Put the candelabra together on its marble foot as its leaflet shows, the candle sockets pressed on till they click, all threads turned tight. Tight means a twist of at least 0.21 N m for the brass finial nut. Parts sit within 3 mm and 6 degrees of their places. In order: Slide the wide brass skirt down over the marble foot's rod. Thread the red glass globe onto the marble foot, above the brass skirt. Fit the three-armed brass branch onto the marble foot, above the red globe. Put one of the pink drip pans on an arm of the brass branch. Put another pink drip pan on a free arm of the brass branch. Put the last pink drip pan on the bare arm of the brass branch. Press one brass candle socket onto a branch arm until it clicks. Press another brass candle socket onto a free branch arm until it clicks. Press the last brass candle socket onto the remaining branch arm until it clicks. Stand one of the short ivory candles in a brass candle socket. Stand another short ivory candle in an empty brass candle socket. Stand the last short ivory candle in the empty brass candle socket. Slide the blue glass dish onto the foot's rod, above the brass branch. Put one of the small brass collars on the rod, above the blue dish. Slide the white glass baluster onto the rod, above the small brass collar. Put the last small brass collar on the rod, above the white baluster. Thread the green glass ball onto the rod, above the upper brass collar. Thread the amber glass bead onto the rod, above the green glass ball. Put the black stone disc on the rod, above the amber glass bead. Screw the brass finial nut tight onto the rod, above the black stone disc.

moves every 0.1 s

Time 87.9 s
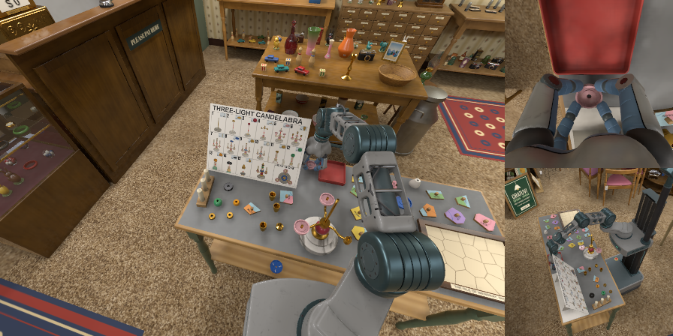C550 R572684417499600501413499450043t500473657i527500657m500535658r465500658e575591351 E508550

R518486492
R524490488499500499500
R522493489
R516495492
R511494490500501500500
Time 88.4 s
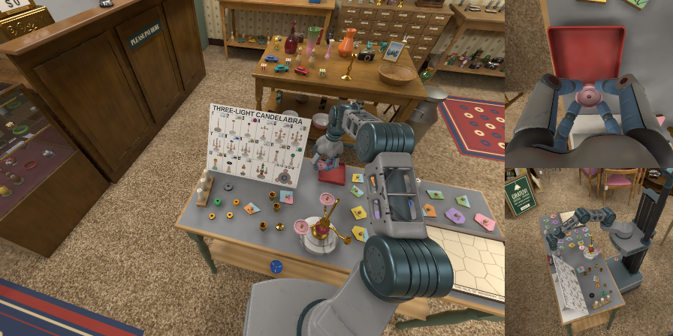C550 R582680412500600500413500450043t500473657i527500657m500535658r465500658e580585347 E508550

R510491483500503500500e509488485
R511485473500504500500e511481476
R514480464500505500500
R516477459499506500500
R516475457499507500500
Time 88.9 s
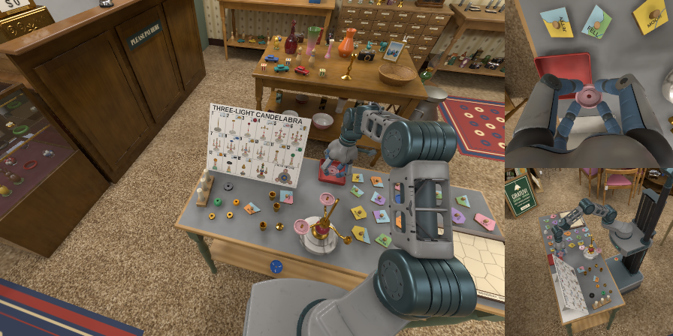C550 R589670396500600500409501458043t500473657i527500657m500535658r465500658e586574333 E508550

R514475455499507500500
R513475454499506500500
R510475455499506501500
R508475455499507501500
R505474454499507500500
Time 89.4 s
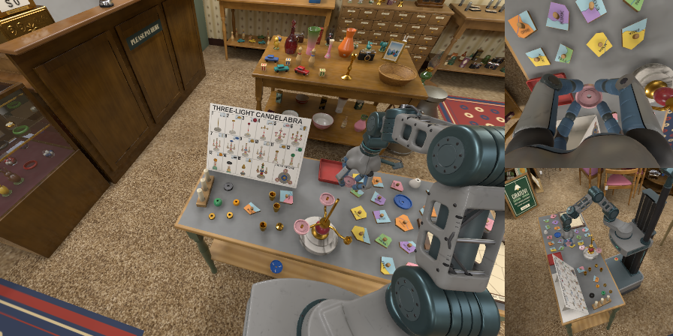C550 R595657371500600501405500470043t500473657i527500657m500535658r465500658e591558310 E508550

R502474453499507500500
R498474454499506500500
R495474454499506501500m501482493r519501493
R491475455499506501500
R487475455499507500500
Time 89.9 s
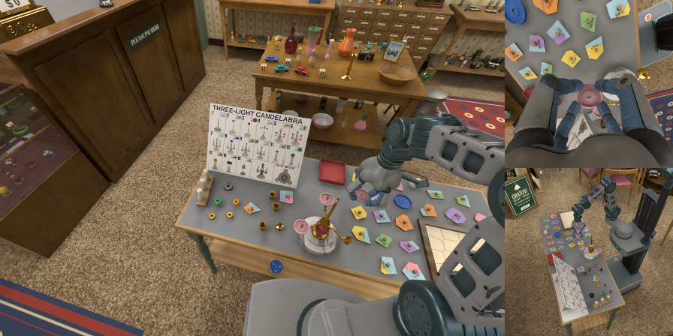C550 R593643347500600501402500481043t500473657i527500657m500535657r465500658e591548284 E508550

R483476456498507500500
R480478456498506501500
R479484456499506501500
R480491457499506500500
R483503464499505500500
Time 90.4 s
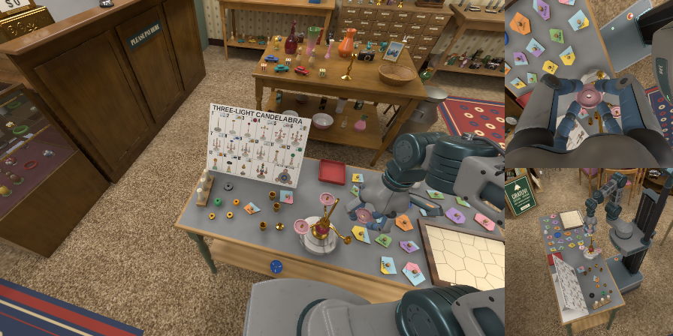C550 R583635324501600501400501493043t500473657i527500657m500535657r465500658e591545258 E508550

R488514475499505501500
R493518486
R497516494499502501500
R499509499
hold
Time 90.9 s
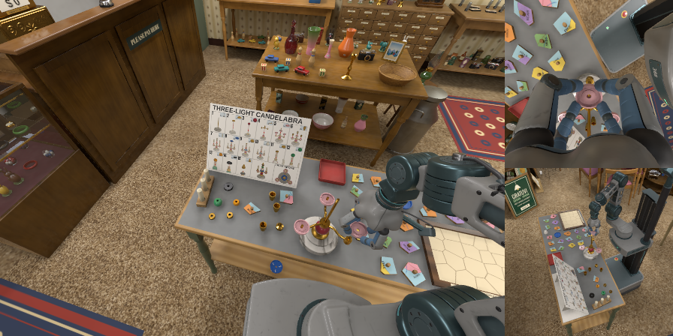C550 R581642319500600500400500498043t500473657i527500657m500535657r465500658e591545255 E508550

hold
hold
R499507500
R498515500
R498520499
R499521500
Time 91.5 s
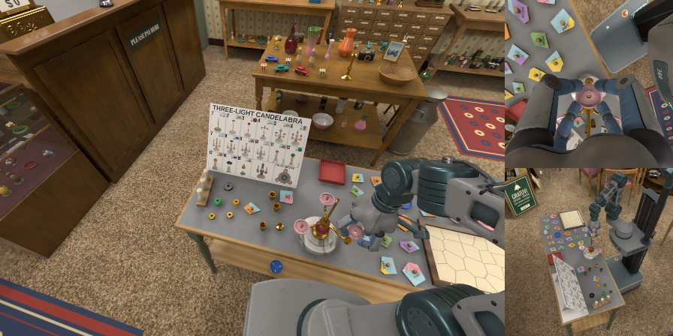C550 R580648319500600500400500497043t500473657i527500657m500535657r465500658e591545258 E508550

R499518500
R500514500
R500512499e495501507
R500512499e495502507
R500511499
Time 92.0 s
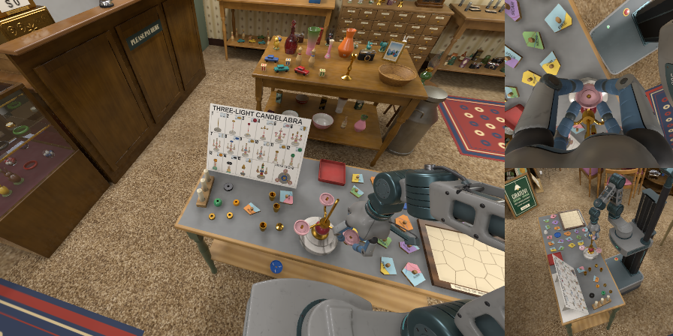C550 R580656318500600500400500498043t500473657i527500657m500535657r465500658e589545263 E508550

R500510501
R500506500
hold
hold
Rt500507497i485501493m501482493r519501493
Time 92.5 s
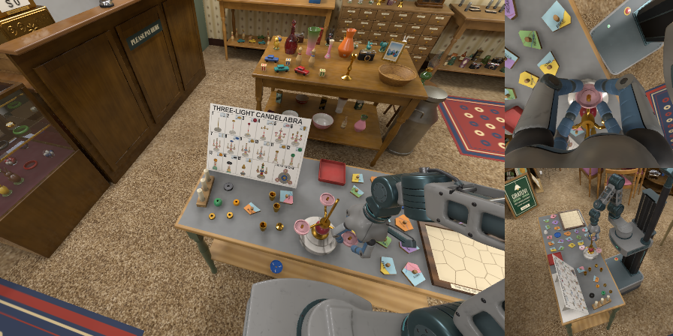C550 R580659318500600500400500497043t500473657i527500657m500535657r465500658e589546265 E508550

Rt500506498i489501495m501486495r514501495
Rt500502500i496500499m500495499r505500499
Rt500499500i501500500m500501500r499500500
Rt500497500i503500500m500503500r497500500
R500499500t500495500i505500500m500505500r495500500
R500491500t500490500i511500500m500507500r494500499
R500480501500499500500t500492500i508500500m500504500r498500499
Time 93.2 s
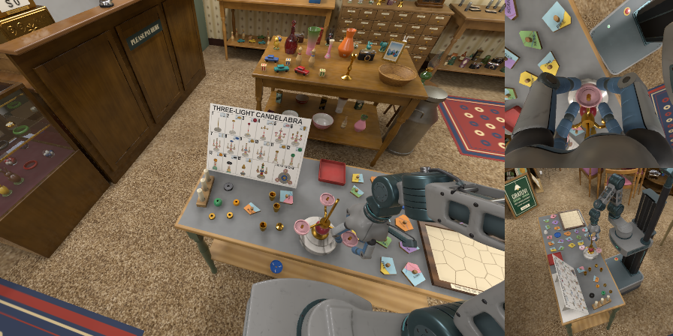C550 R580657318500600500400500497055t500467657i533500657m500540658r460500658e589545264 E508550

R500466503500496500500m500498500r501500499
R500455506500493500500
R500450511500492500500r502500500
R500450518499492500500
R500454528499492500500
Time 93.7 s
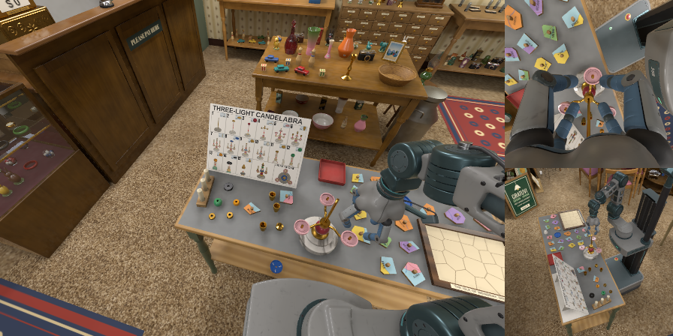C550 R580634323500600501401500486058t500462657i538500657m500539658r461500658e591545256 E508550

R500461537499492500500
R501471545499492499500
R500481552500492499500
R498491556500492500500
R495496556500492500500
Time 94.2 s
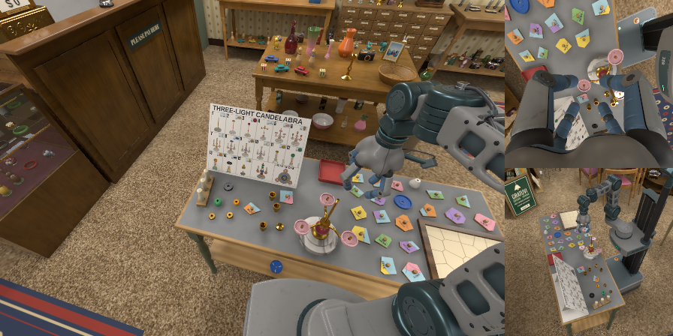C550 R580620347500600500404500472058t500462657i538500657m500539658r461500658e588545276 E508550

R486498553500492500500
R475498548501492499500
R462499535501492499500
R451499521501491500500e483506524
R446499506501492500500e483504513
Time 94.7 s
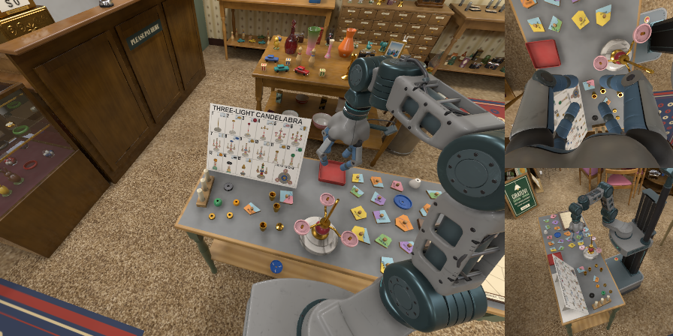C550 R567619367500600499409500459058t500462657i538500657m500539658r461500658e581549298 E508550

R445500496501492500500e483502506
R446506491501492500500
R448513490500492500500
R455525491500492501500
R462536493500491501500
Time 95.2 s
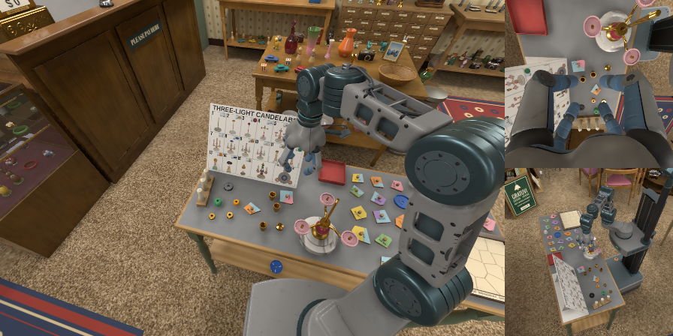C550 R537624364501600500417501445058t500462657i538500657m500539658r461500658e572550301 E508550

R472545494500492501500
R481550496500492500500
R489554497500492500500
R495555499500492501500e489516514
R499556500500492501500e491519513
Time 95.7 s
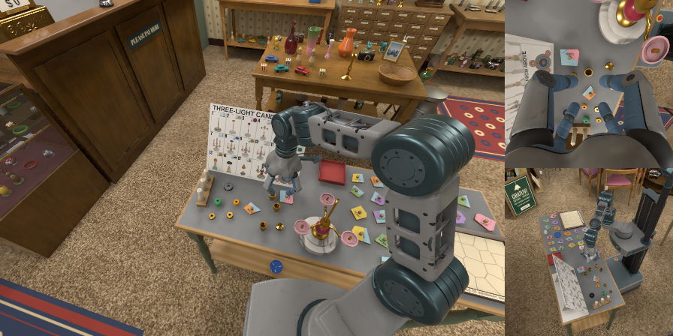C550 R527651361501600499426500433058t500462657i538500657m500539658r461500658e564555308 E508550

R501555499501492501500e489518516
R501550500501493501500e490516516
R501542500501494501500e492516513
R502531500501495500500
R501520500500497500500
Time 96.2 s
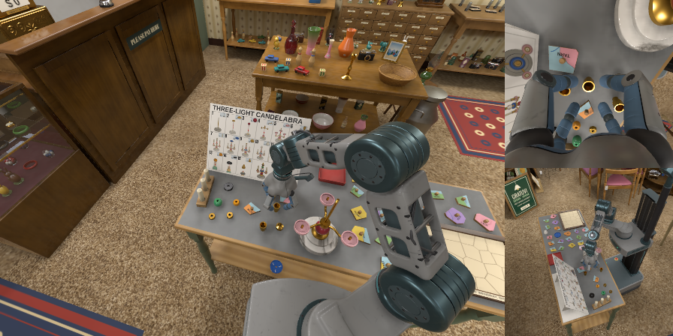C550 R527675361500600500435500424058t500462657i538500657m500539658r461500658e559564316 E508550

R500510500
hold
R501500500501500500500
hold
R500500500
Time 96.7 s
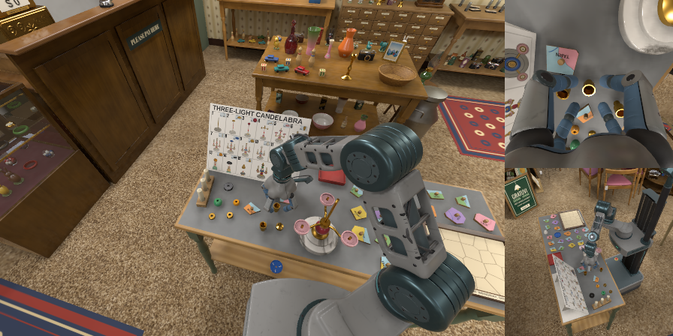C550 R527678362500600500436500424058t500462657i538500657m500539658r461500658e558565317 E508550

R500501500t500504500i495500500m500494500r505500500
R500508500
R500516501t500504500m500494500r505500500
R500518501t500504500i495500500m500494500r505500500
R500515500t500504500m500494500r505500500
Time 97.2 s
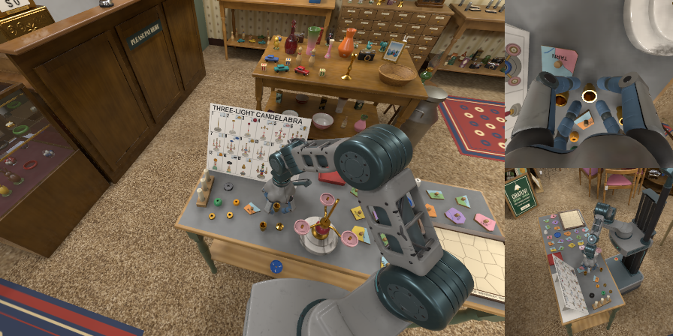C550 R527684362500600500436500424044t500467657i532500657m500531658r468500658e557568319 E508550

R500508499t500504500i495500500m500494500r505500500
Rt500504500i495500500m500494500r505500500
Rt500504500m500494500r505500500
Rt500504500i495500500m500494500r505500500
Rt500504500i495500500m500494500r505500500
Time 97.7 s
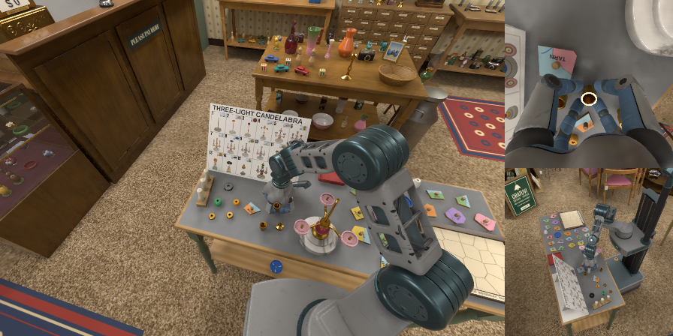C550 R527685362500600500436500424029t500474657i526500657m500522658r475500658e556569320 E508550

Rt500504500m500494500r505500500
Rt500504500i495500500m500494500r505500500
Rt500504500i495500500m500499499r505500500
Rt500499500i495500500r501500500
Rt500505498i492500497m500489495r509500496
